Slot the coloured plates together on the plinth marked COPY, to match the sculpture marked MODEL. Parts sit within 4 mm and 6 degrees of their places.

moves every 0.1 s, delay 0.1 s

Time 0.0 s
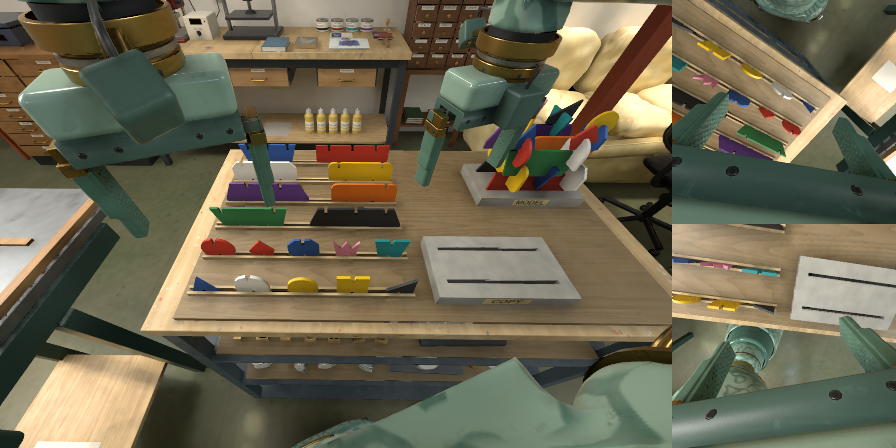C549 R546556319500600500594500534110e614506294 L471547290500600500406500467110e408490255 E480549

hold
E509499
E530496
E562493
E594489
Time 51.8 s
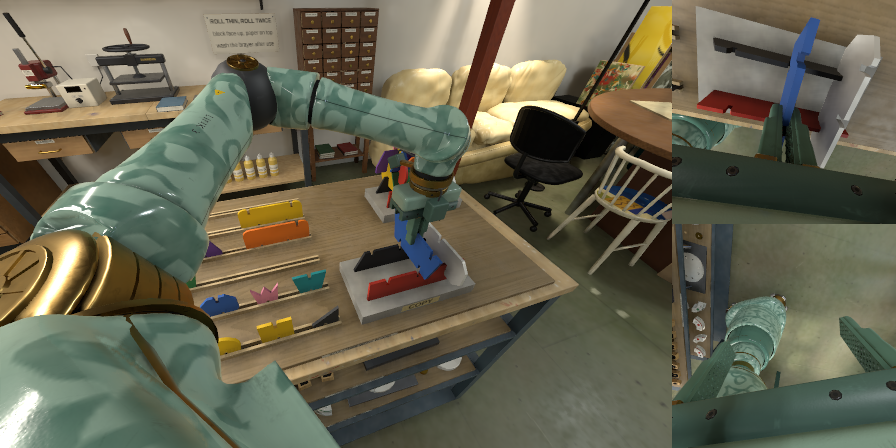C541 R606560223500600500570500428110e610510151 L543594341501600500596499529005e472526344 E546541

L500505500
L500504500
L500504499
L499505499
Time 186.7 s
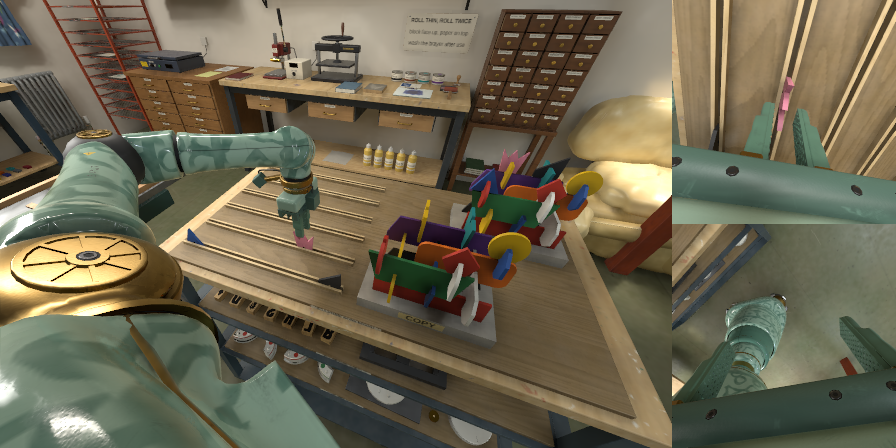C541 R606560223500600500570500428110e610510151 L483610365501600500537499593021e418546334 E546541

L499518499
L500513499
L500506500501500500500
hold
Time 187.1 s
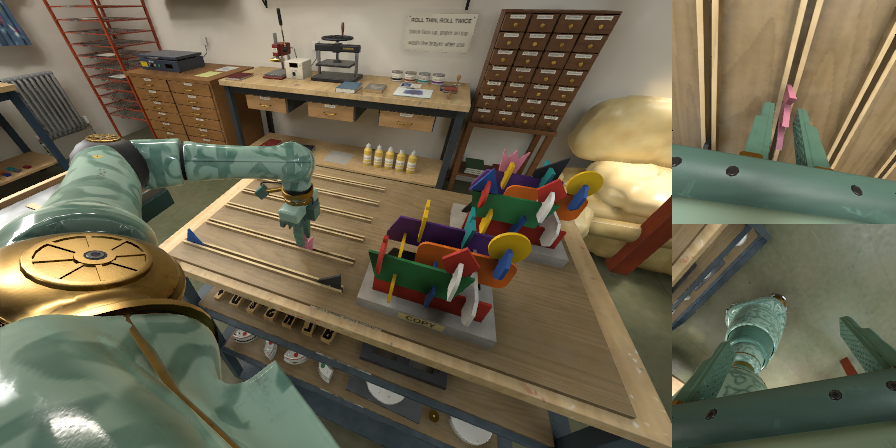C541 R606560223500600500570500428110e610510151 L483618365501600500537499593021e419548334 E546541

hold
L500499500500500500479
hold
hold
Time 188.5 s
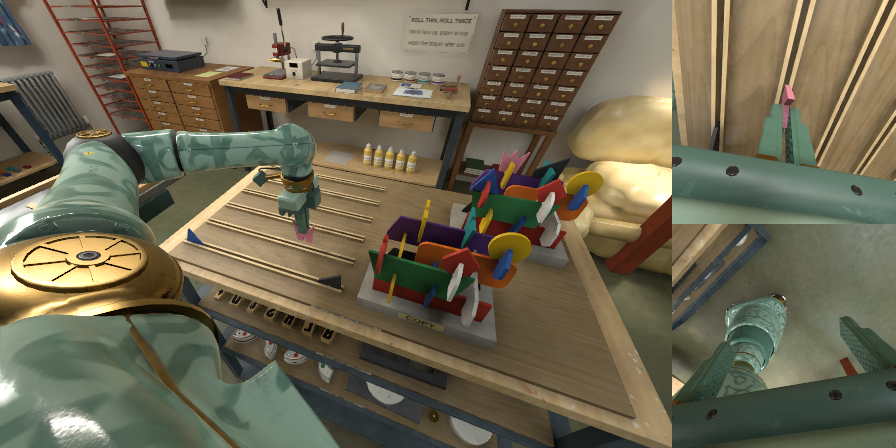C541 R606560223500600500570500428110e610510151 L484606365501600501537499593005e419546334 E546541

L538460490
L546466488
L550470487e545495519
L550472486
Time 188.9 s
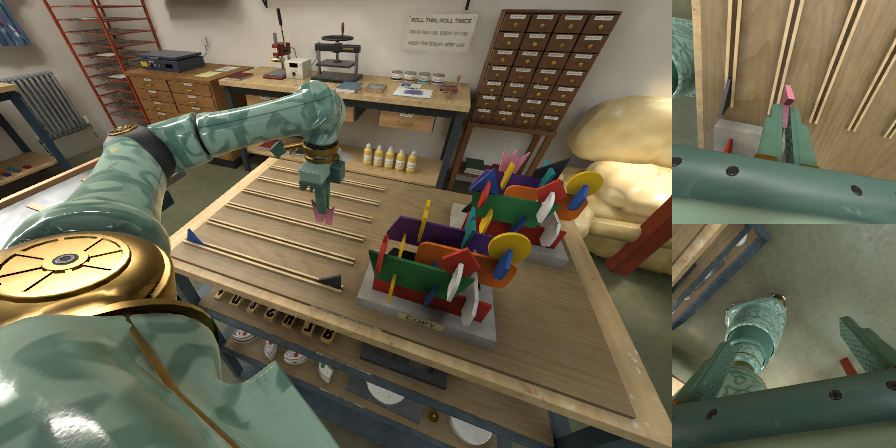C541 R606560223500600500570500428110e610510151 L499588361501600501537499593005e431546340 E546541

L550473486
L550472486
L549472486
L549473486
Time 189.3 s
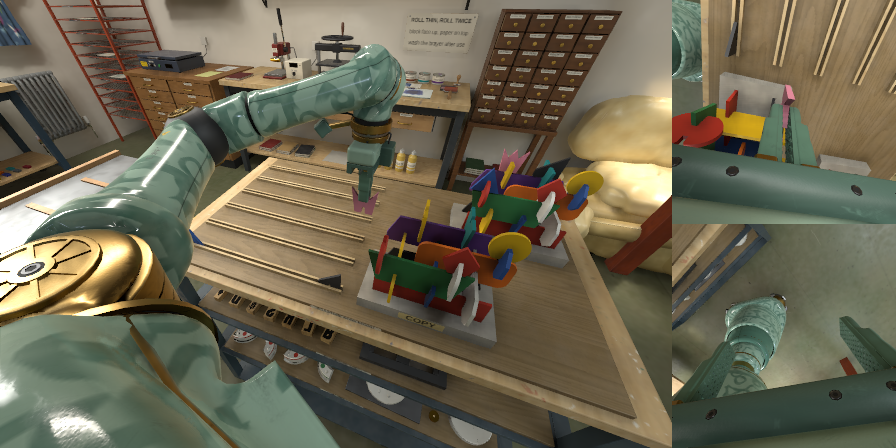C541 R606559223500600500570500428110e610510151 L523575354500600501537499593005e457538346 E546541

L547474486
L543477488
L535483490
L526492492
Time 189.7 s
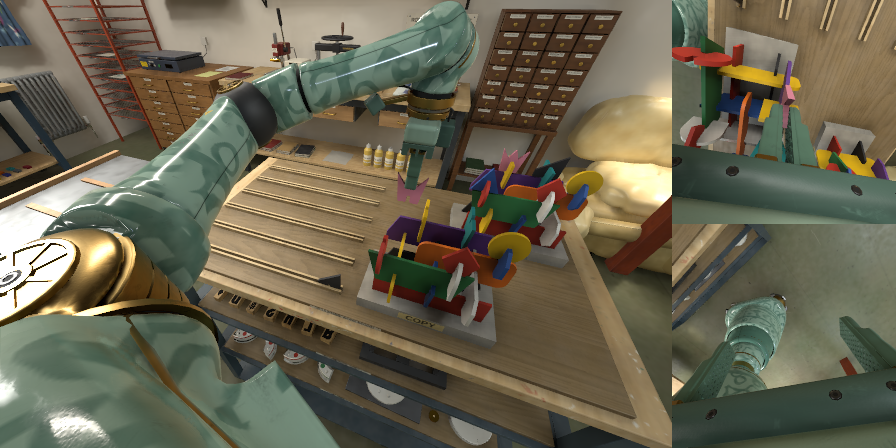C541 R606560223500600500570500428110e610510151 L543564349500600501536499593005e476531344 E546541

L515502495
L506509498
L501507500
L499502500499500500500
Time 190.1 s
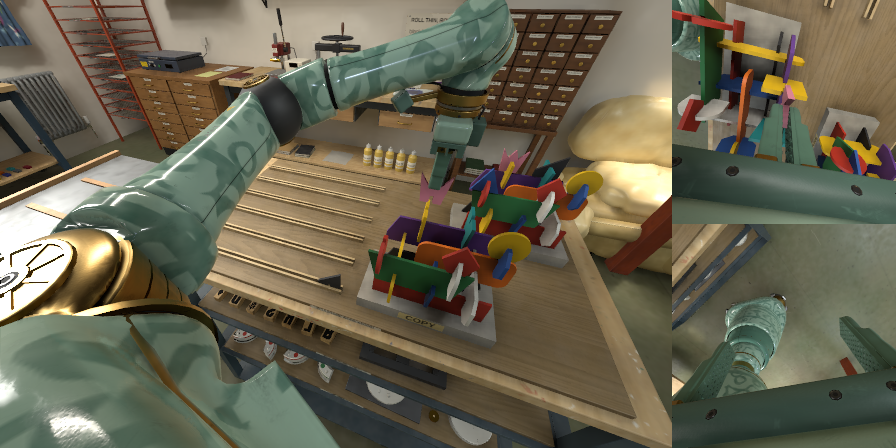C541 R606560223500600500570500428110e610510151 L548565347500600501536499593005e480531343 E546541

hold
hold
hold
L499502500
L499504500
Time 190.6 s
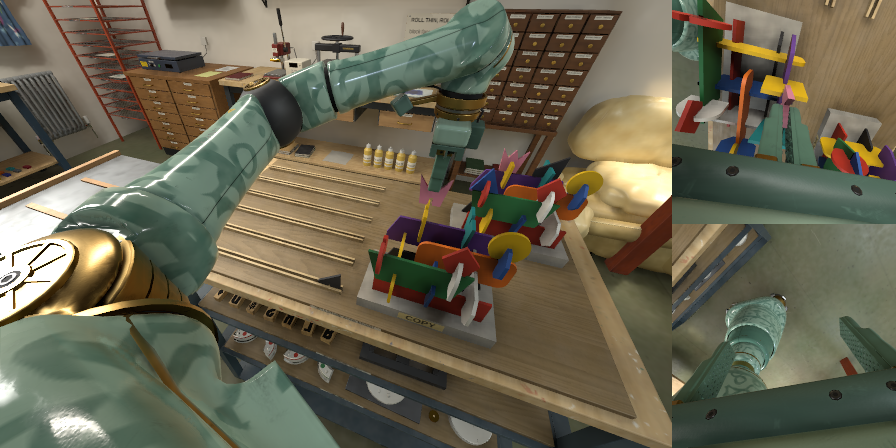C541 R606559223500600500570500428110e610510151 L548565347500600500537500593005e480532343 E546541

L499505500
L499505500
L499505500
L499505499
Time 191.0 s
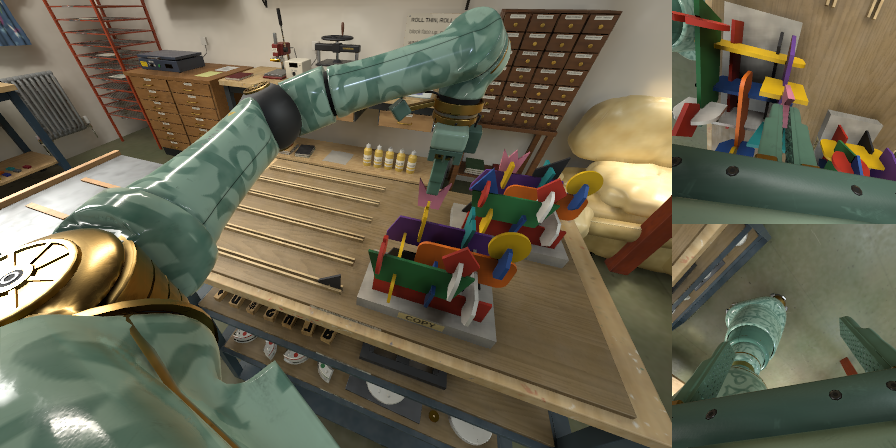C541 R606559223500600500570500428110e610510151 L548568348500600500536500593005e479533344 E546541

L500505499
L500505500
L500505500
L499505500e500508500
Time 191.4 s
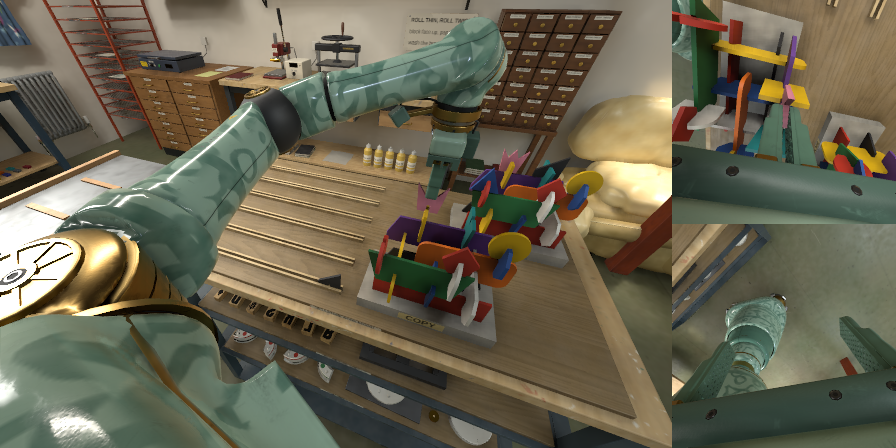C541 R606559223500600500570500428110e610510151 L548570348500600500537500593005e479535344 E546541

L499505499
L500504499
L500505500
L500505500
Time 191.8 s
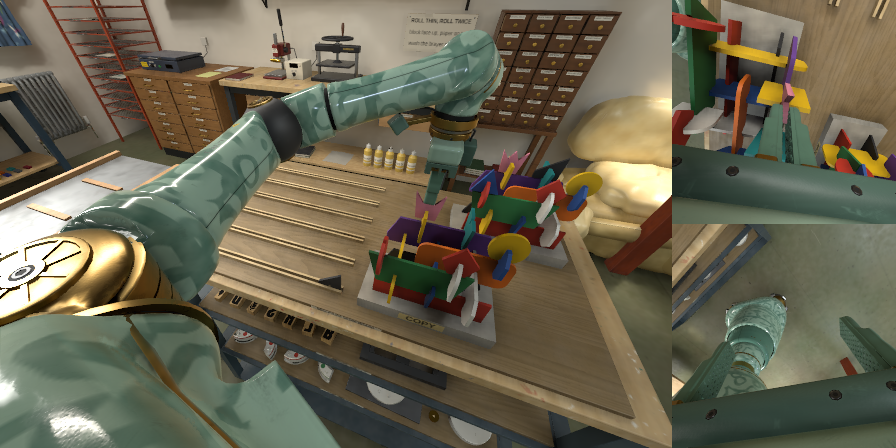C541 R606560223500600500569500428110e610510151 L548573348500600500537500593005e479538344 E546541

L499505500
L499504499
L500504499
L500506500
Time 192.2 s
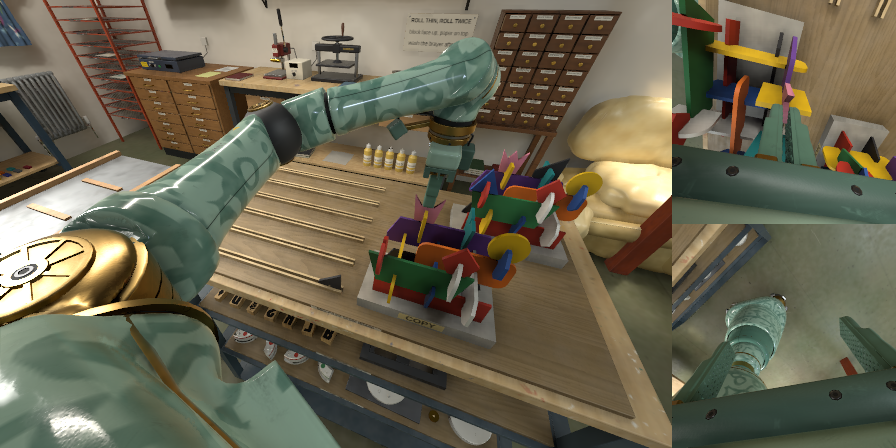C541 R606560223500600500570500428110e610510151 L548575348501600500537499593005e479539344 E546541

L500500500500500500500
hold
hold
hold
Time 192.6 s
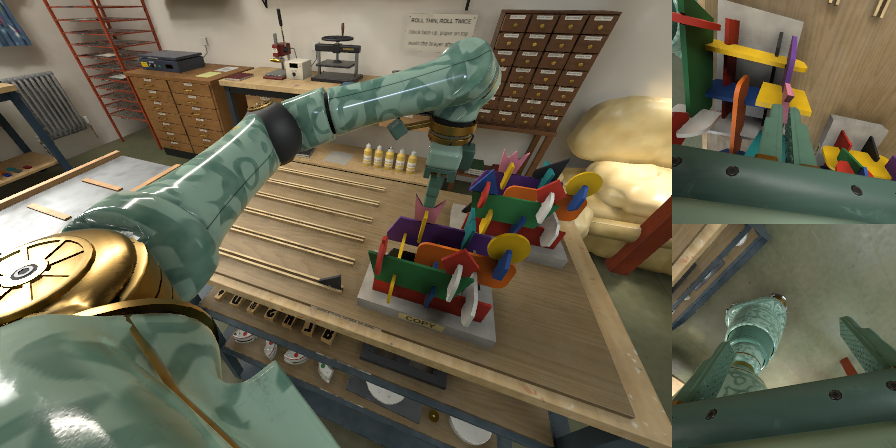C541 R606560223500600500570500428110e610510151 L548575348501600501537499593005e479539344 E546541

hold
hold
hold
hold
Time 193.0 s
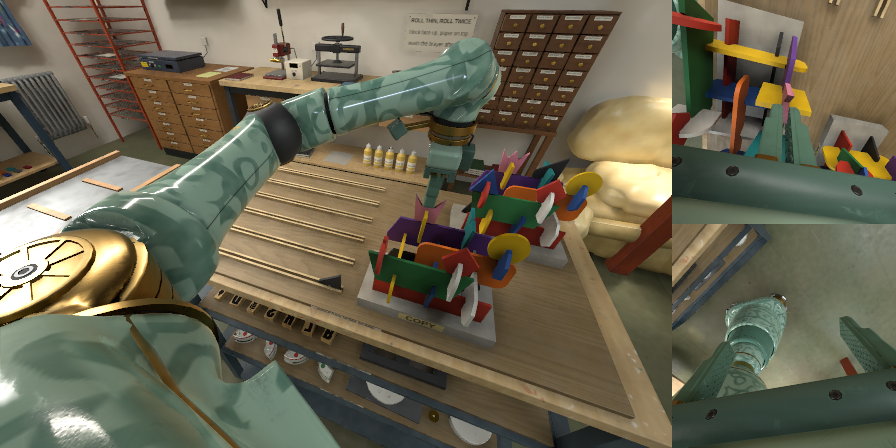C541 R606560223500600500570500428110e610510151 L548575348501600501537499593005e479539344 E546541

hold
hold
hold
L500500500500500500521
L500499500
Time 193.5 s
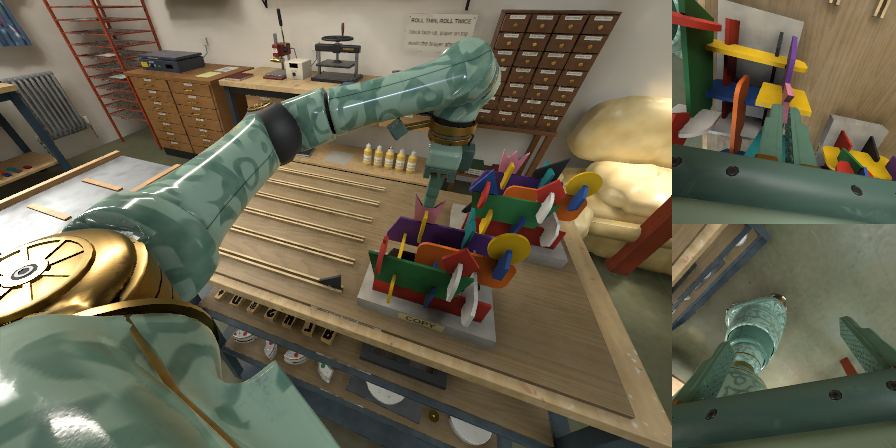C541 R606560223500600500570500428110e610510151 L548575348501600501536499593006e479539344 E546541

hold
hold
L499499499
hold
hold
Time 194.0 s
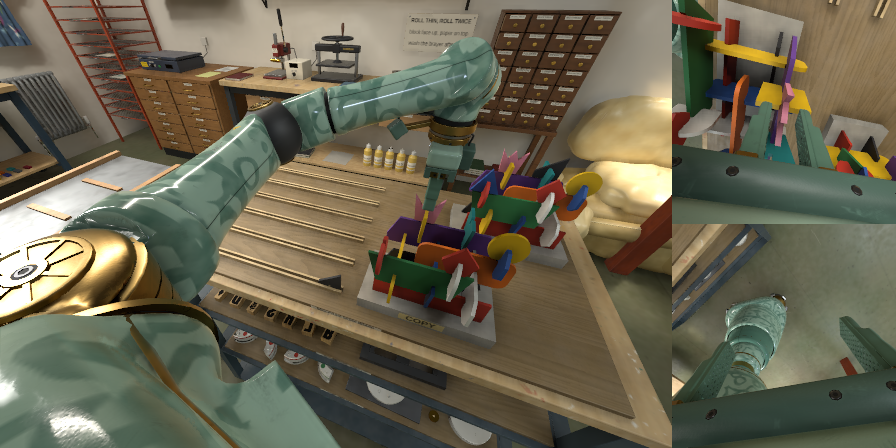C541 R606560223500600500570500428110e610510151 L548575348501600501537499593026e479539344 E546541

hold
L500491500
L499482500
L497471500
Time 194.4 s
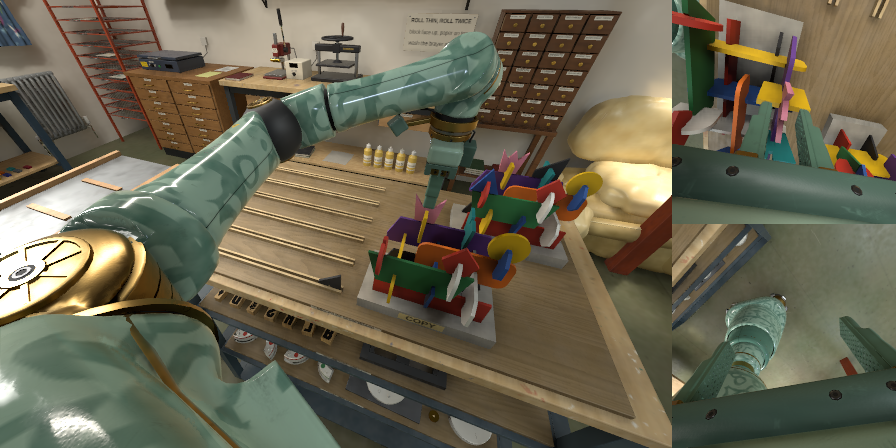C541 R606560223500600500570500428110e610510151 L548571348501600501537499593026e479536344 E546541

L492465501
L482469503
L470480505
L457495508
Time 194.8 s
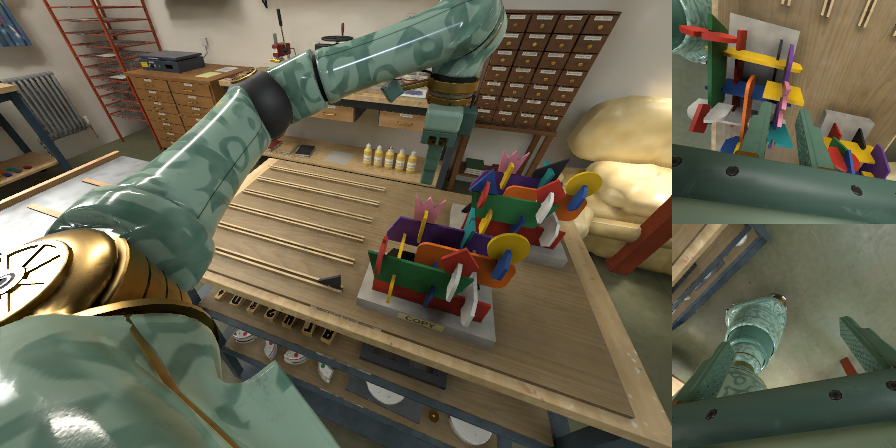C541 R606560223500600500570500428110e610510151 L541559349501600501536499593026e472528344 E546541

L448508509
L442516509
L441518509
L440518510
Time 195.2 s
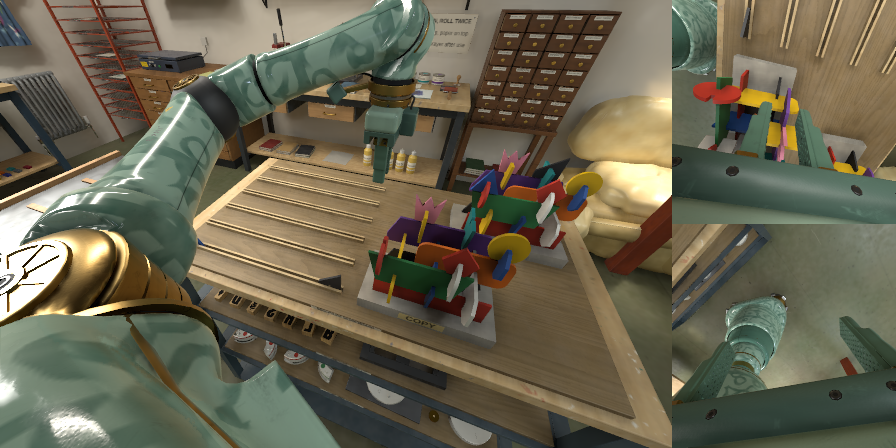C541 R606560223500600500570500428110e610510151 L518564353501600501536499593026e449533345 E546541

L440519509
L440519509
L440518510
L440518509
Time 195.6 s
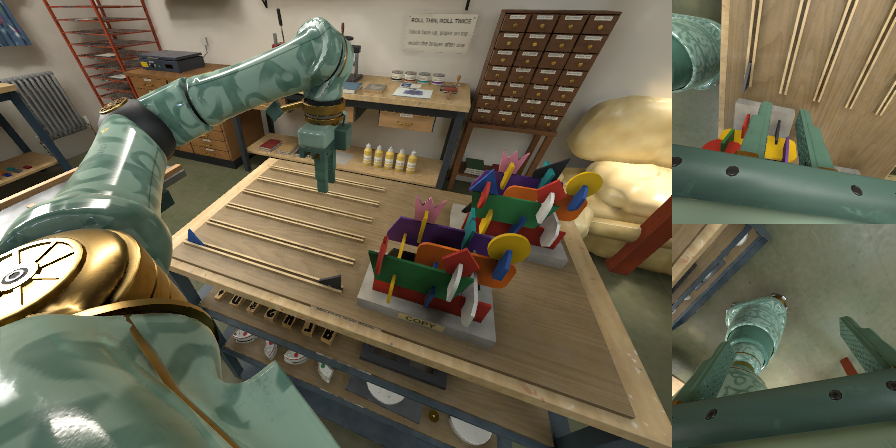C541 R606560223500600500570500428110e610510151 L492572357501600500536499593026e426538338 E546541

L440518509
L441518509
L440518509
L441518509
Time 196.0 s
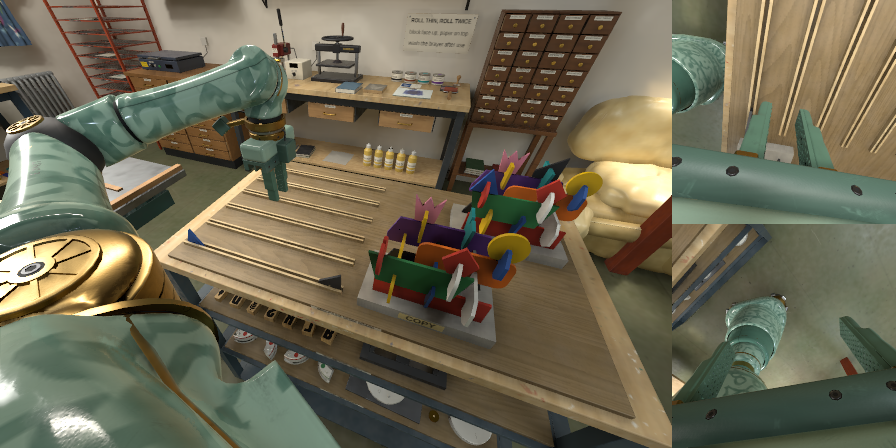C541 R606560223500600500570500428110e610510151 L467581361501600500537499593026e406539324 E546541

L441518509
L441517509
L441517509
L441517509e484506475
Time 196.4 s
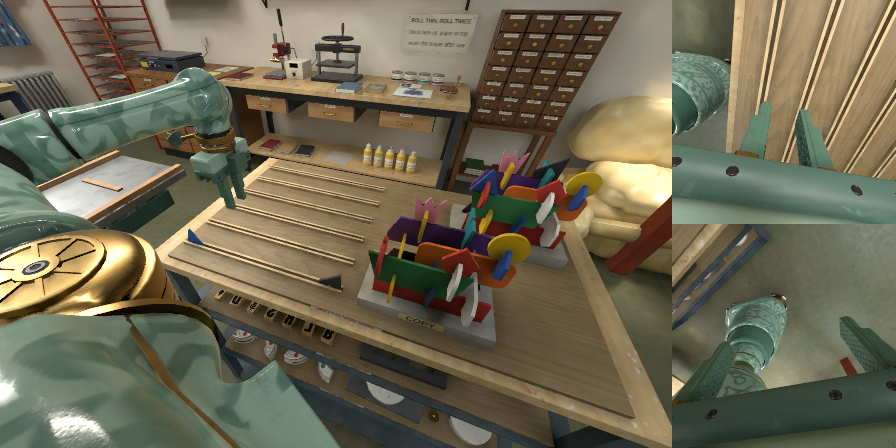C541 R606560223500600500570500428110e610510151 L445588365502600500536499593026e397538313 E546541

L441518509e487509478
L443518508e490509481
L446519508e493509486
L456523507e496510491
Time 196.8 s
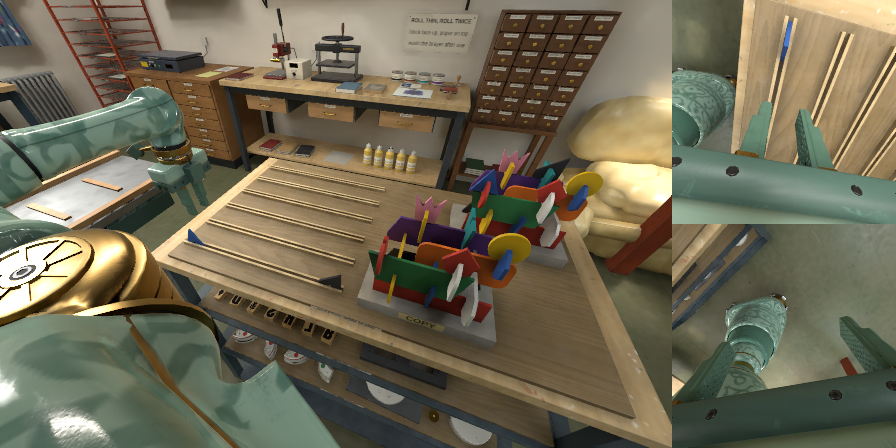C541 R606560223500600500570500428110e610510151 L417597369502600500536499593026e390542302 E546541

L469526505
L484524502
L495518501
L500509500
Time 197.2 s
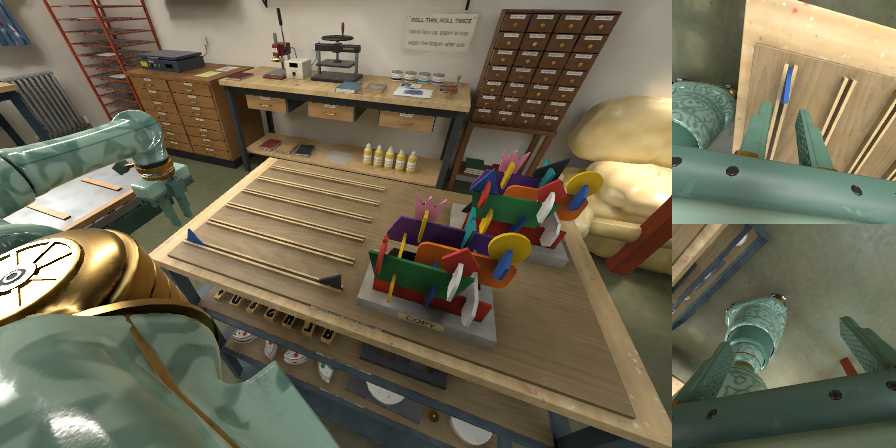C541 R606560223500600500570500428110e610510151 L408607370502600500537499593026e390545301 E546541

L500502500
hold
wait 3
L501505500500500500497
L501512500500500500495
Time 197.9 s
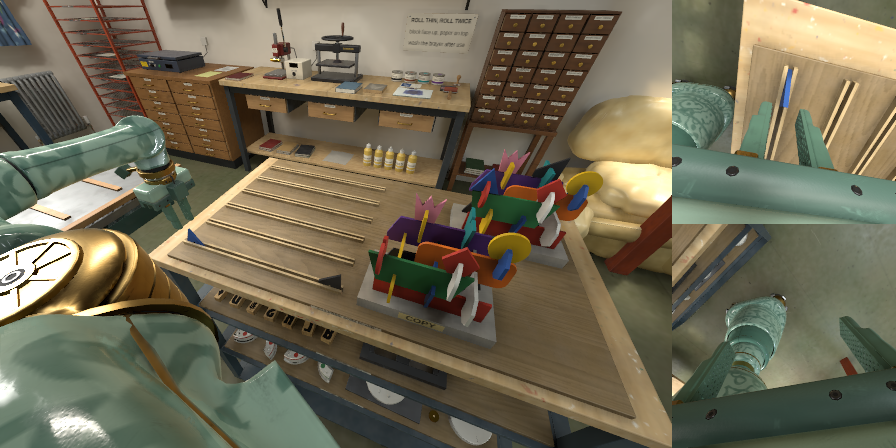C541 R606560223500600500570500428110e610510151 L408608370501600500537499593026e390545301 E546541

L500518500
L500521500e501506502
L500519500e501507502
L500513500
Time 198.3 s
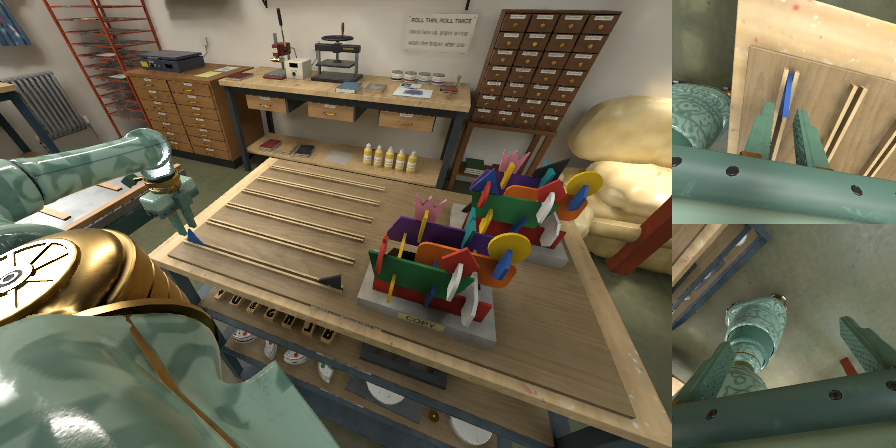C541 R606560223500600500570500428110e610510151 L409616370502600500537499593021e391547302 E546541

L500506499
hold
hold
L499500500500500500479
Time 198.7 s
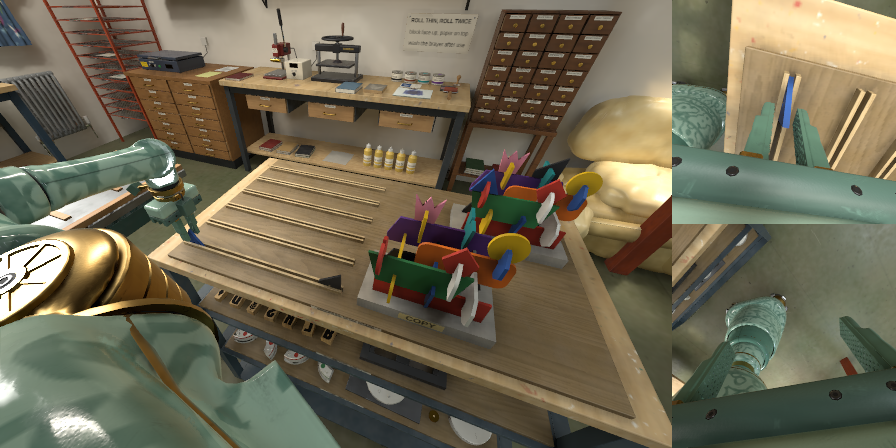C541 R606560223500600500570500428110e610510151 L409619370502600500537499593021e391548302 E546541

hold
hold
hold
hold
hold
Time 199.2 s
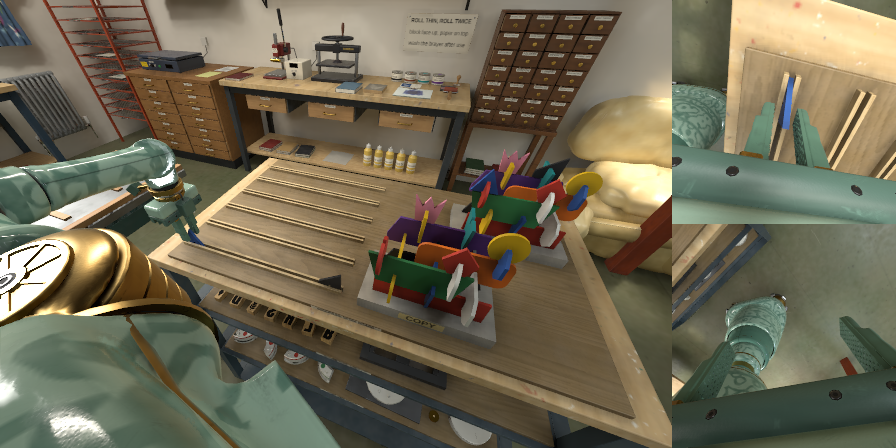C541 R606560223500600500570500428110e610510151 L409619371502600500537499593021e391548302 E546541

hold
hold
hold
hold
L500492499
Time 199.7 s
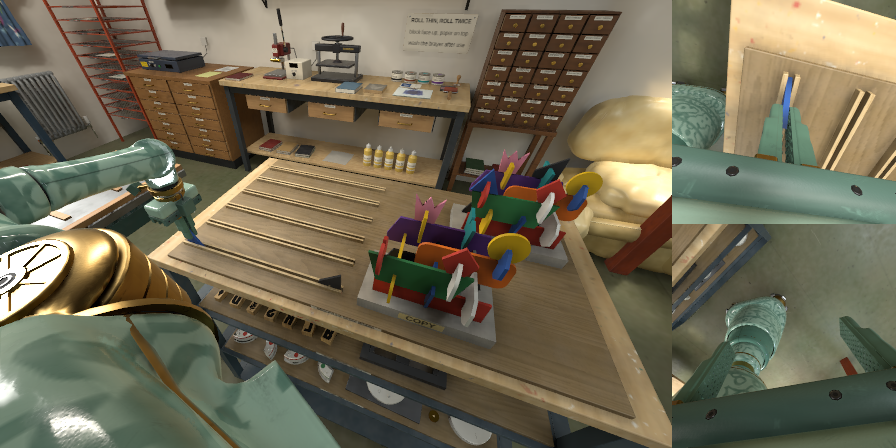C541 R606560223500600500570500428110e610510151 L409619371502600501537499593005e391548302 E546541

L501482499
L503471498
L507462497
L519459493e498492496
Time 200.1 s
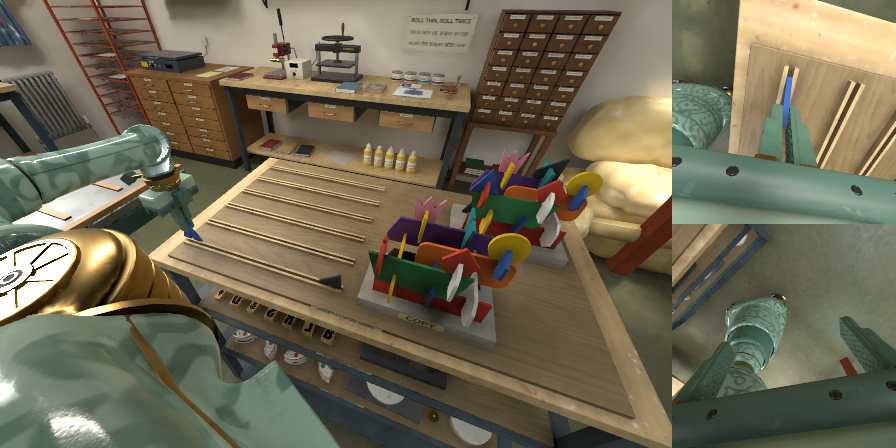C541 R606560223500600500570500428110e610510151 L410607370501600501537499593005e390544301 E546541

L532459489
L543467485
L549477482
L552482480e504492509
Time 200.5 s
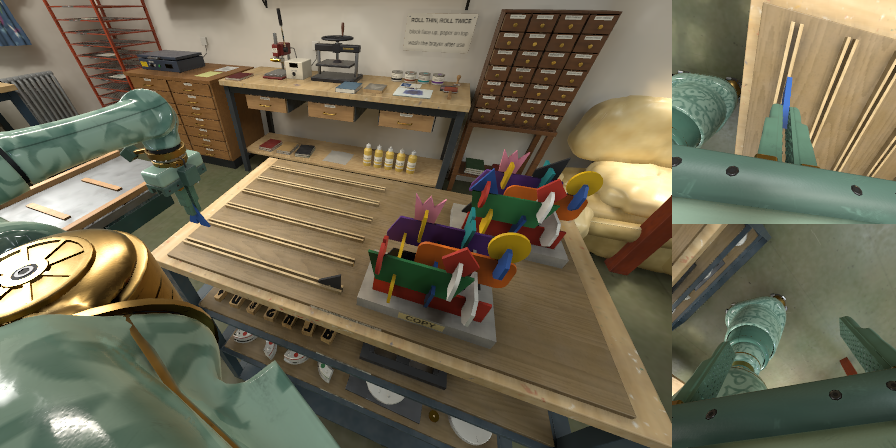C541 R606560223500600500570500428110e610510151 L423594365501600501536499593005e389541300 E546541

L553483479e507495514
L554483480e510494519
L555484479e513493522
L555484479e516496526
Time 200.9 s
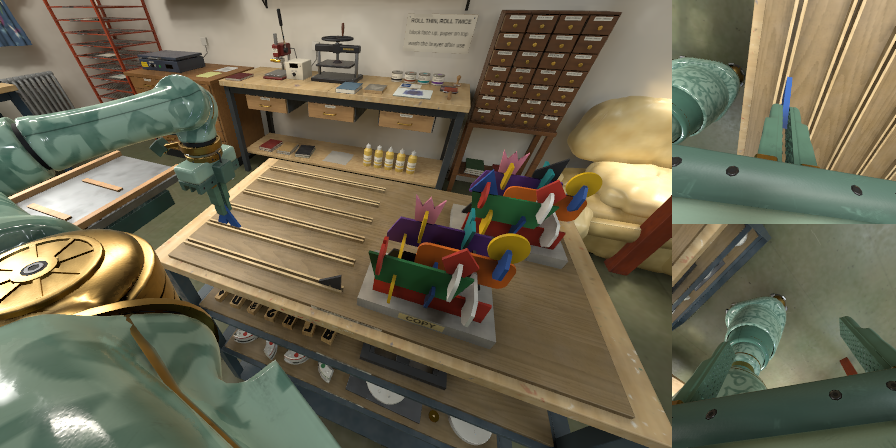C541 R606560223500600500570500428110e610510151 L449586355501600501536499593005e394537308 E546541

L554484479e519500529
L554482480500500499500e525501533
L554483479
L554483479
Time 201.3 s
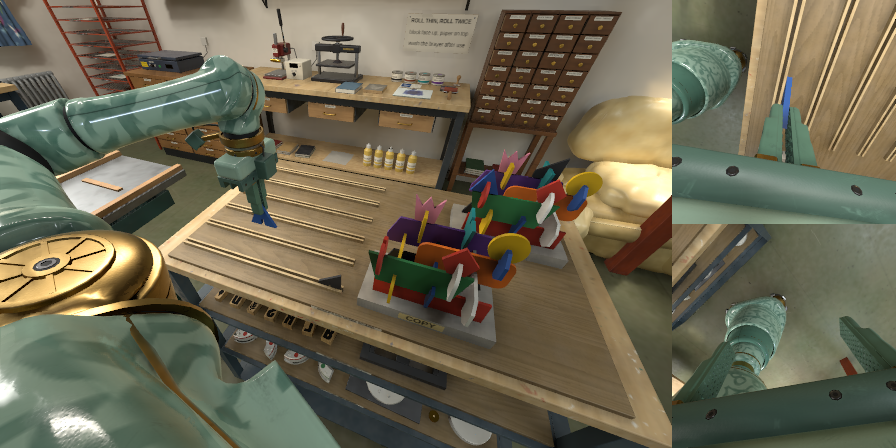C541 R606560223500600500570500428110e610510151 L471578346500600501536499593005e405537322 E546541

L553484479
L553483479
L553483479e553501533
L553483479499499499500e555493527
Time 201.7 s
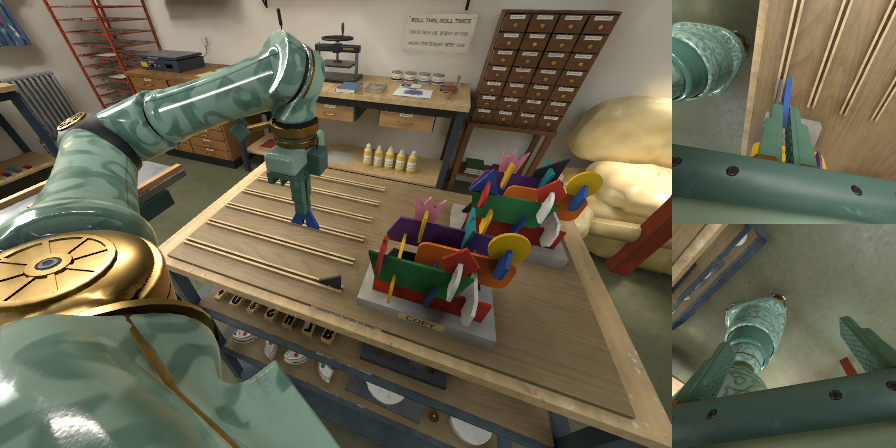C541 R606560223500600500570500428110e610510151 L494571337500600501537499593005e426540338 E546541

L552483479e554486521
L550484479e551480515
L546485481
L538490485500500499500
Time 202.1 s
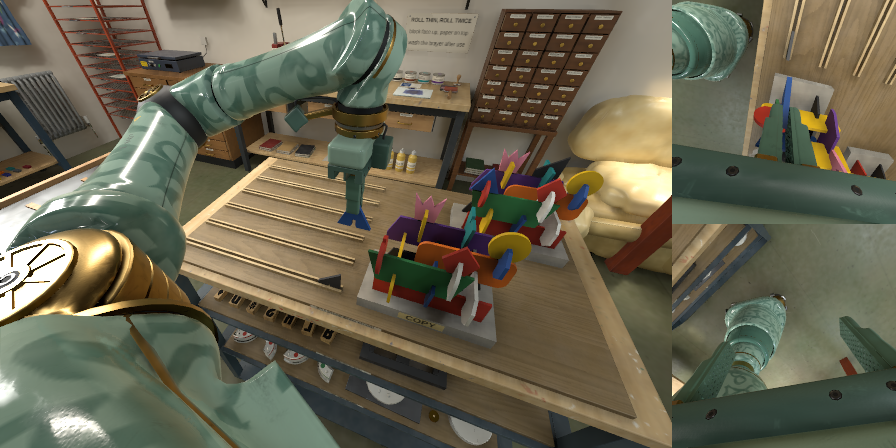C541 R606560223500600500570500428110e610510151 L513564329500600500536500593005e444534344 E546541

L529498488
L516506494
L506510497
L501507499
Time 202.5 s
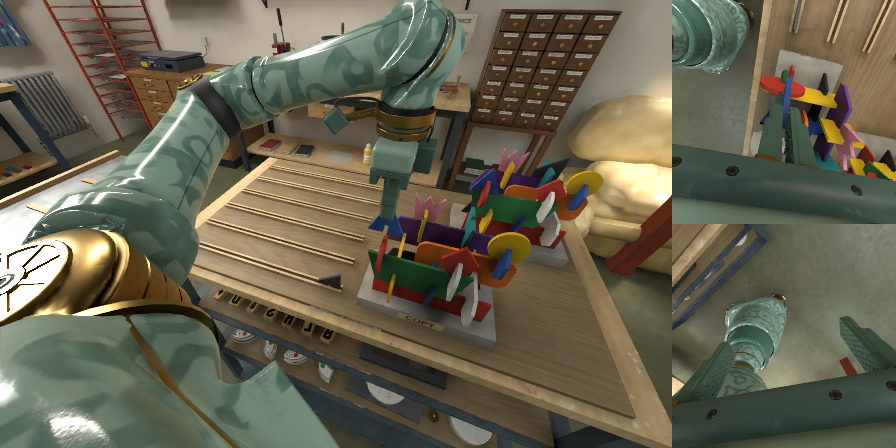C541 R606560223500600500570500428110e610510151 L523565325501600500536499593005e458532346 E546541

hold
L499500500
hold
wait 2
L500501499
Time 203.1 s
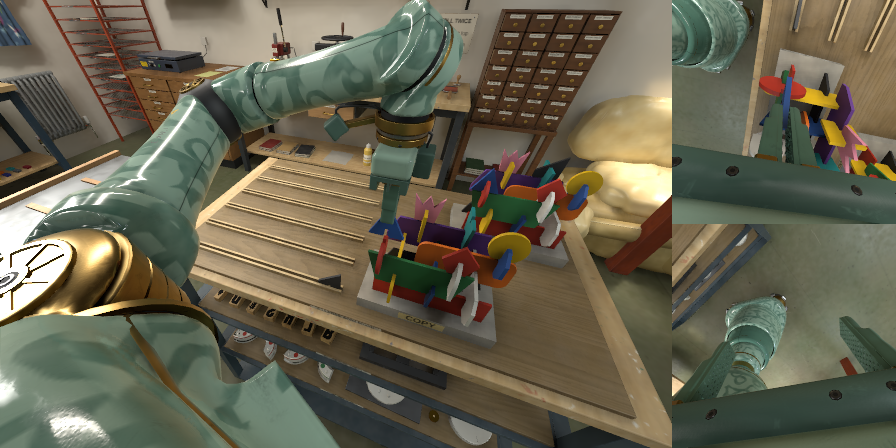C541 R606560223500600500570500428110e610510151 L523566325501600500536499593005e457532346 E546541

L499503499
L498505499500500501500
L499505500
L500505500
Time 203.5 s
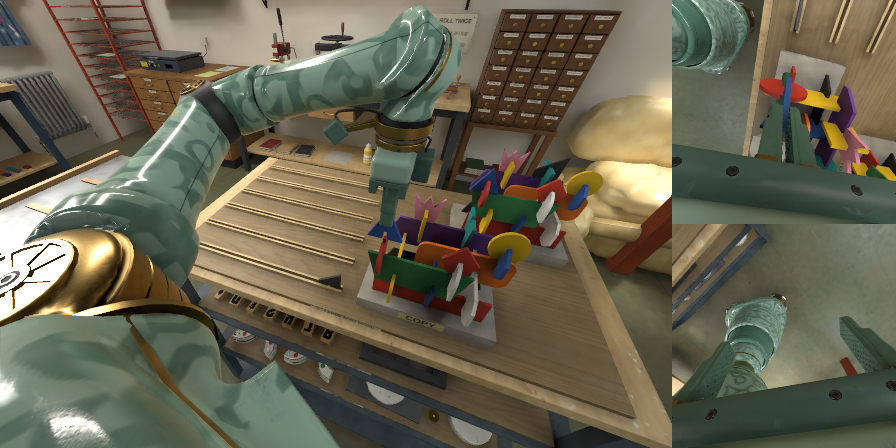C541 R606560223500600500570500428110e610510151 L523568325500600500536500593005e457533346 E546541

L500505500
L499505499
L499505499
L499505500
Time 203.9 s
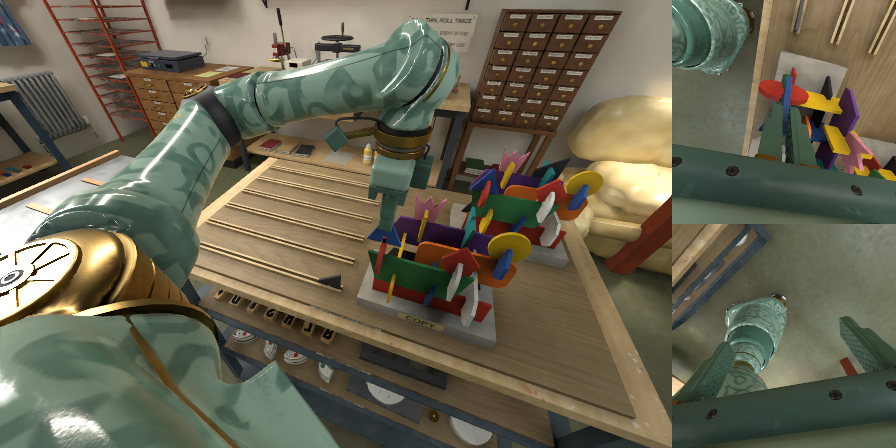C541 R606560223500600500570500428110e610510151 L523570325500600500536500593005e457534346 E546541

L500505500
L500505500
L500505499
L500504499
